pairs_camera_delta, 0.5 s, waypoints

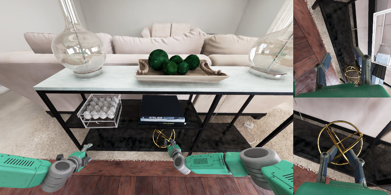R 162 326 802, -17 -24 96, 98 -11 15, 28. L -331 316 613, 1 11 99, 1 -99 11, 65. Base. Head 0 36. Camera 895, 0 -81 -59

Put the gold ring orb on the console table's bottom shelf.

R: position x=+0 y=-11 z=+49 rotation rx=+0.3 ry=+0.0 rz=+0.0 grip=-27 | L: position x=+0 y=+0 z=+0 | base forward=+0 left=+0 turn_left=+0.0
